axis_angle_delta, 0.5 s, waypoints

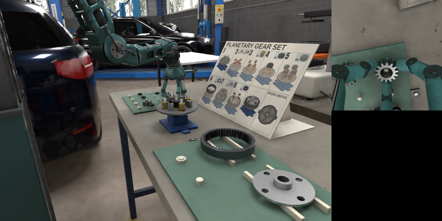R 504 158 22, 0 0 -100, -77 -63 0, 37, tips 0 -27 152, 23 13 152, -23 13 152. Base. Camera -18 -715 318, 45 83 -32, 87 -49 -5

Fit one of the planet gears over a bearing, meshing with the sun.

position: 0.0 0.0 0.4; gripper: 1.6; thumb: 0.0 2.2 -1.0; index: -2.6 -1.5 -1.4; middle: 2.6 -1.5 -1.5
base: 0.0 0.0 0.0
